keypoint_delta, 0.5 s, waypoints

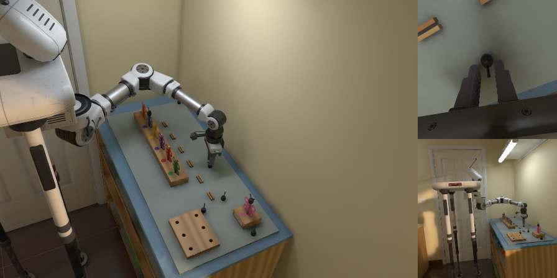R 109 1063 1082, 0 100 0, -24 0 97, 20. Base. Camera 1117, 6 66 75, 100 -9 0

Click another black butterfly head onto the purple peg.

R500515500495499520505499481
